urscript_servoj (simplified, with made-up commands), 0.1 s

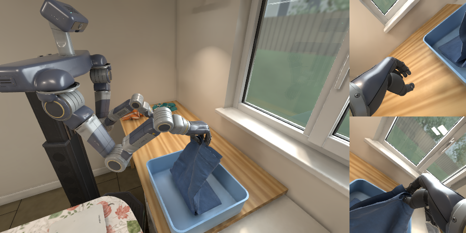R joints 8 36 8 97 26 -82 -28, 604 -224 1122, 34 12 -93, 88 32 36, 1, tips 14 36 125, 22 51 126, 5 52 127, -13 47 122, -28 49 109. L joints -87 21 59 114 -43 -92 31, 413 66 1002, 0 0 -100, -94 -34 0, 25, tips 15 -27 125, 21 -67 125, 4 -67 125, -13 -67 122, -28 -70 109. Torso joints 692. Base. Camera 438 -789 1542, 7 88 -46, 100 -8 0
right: servoj([0.1430, 0.6312, 0.1326, 1.6876, 0.4532, -1.4341, -0.4811])
right: rq_move(253)
right: set_thumb([0.014, 0.036, 0.125])
right: set_index([0.022, 0.051, 0.126])
right: set_middle([0.005, 0.052, 0.127])
right: set_ring([-0.013, 0.047, 0.122])
right: set_little([-0.028, 0.049, 0.109])
left: servoj([-1.5249, 0.3702, 1.0260, 1.9895, -0.7571, -1.6075, 0.5360])
left: rq_move(187)
left: set_thumb([0.015, -0.027, 0.125])
left: set_index([0.021, -0.067, 0.125])
left: set_middle([0.004, -0.067, 0.125])
left: set_ring([-0.013, -0.067, 0.122])
left: set_little([-0.028, -0.070, 0.109])
set_torso([0.692])
set_base([0.000, 0.000, 0.0000])

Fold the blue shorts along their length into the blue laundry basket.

right: servoj([0.1341, 0.6531, 0.1295, 1.7115, 0.4222, -1.4476, -0.4358])
right: rq_move(255)
right: set_thumb([0.019, 0.068, 0.110])
right: set_index([0.019, 0.032, 0.117])
right: set_middle([0.005, 0.042, 0.121])
left: servoj([-1.5256, 0.3693, 1.0264, 1.9902, -0.7565, -1.6076, 0.5364])
left: rq_move(188)
left: set_index([0.021, -0.066, 0.125])
set_base([0.000, 0.000, -0.0003])
